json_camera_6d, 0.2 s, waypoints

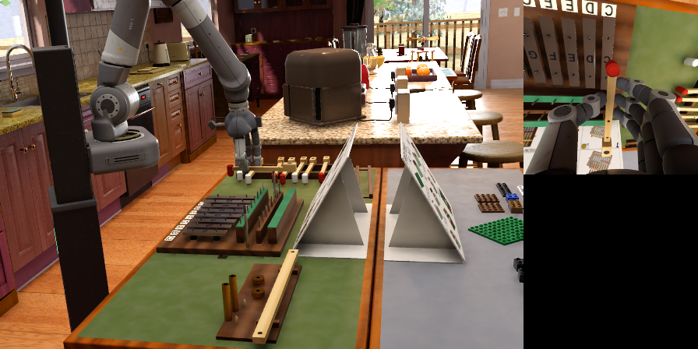R -48 -31 1862, 12 93 35, 17 -37 91, 10, tips 0 -18 176, 30 16 178, 0 15 178, -30 15 178. Base. Camera 627, -6 -96 -27
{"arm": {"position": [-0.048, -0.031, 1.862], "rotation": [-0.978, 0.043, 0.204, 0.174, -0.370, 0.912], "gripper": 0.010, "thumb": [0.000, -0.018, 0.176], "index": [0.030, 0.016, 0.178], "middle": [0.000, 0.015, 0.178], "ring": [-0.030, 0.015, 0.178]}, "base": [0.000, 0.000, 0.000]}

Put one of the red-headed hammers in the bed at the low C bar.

{"arm": {"position": [-0.048, -0.010, 1.864], "rotation": [-0.974, 0.041, 0.221, 0.191, -0.367, 0.910], "gripper": 0.000, "thumb": [0.000, -0.012, 0.174], "index": [0.030, 0.014, 0.177], "middle": [0.000, 0.009, 0.176], "ring": [-0.030, 0.011, 0.177]}, "base": [0.000, 0.000, 0.000]}
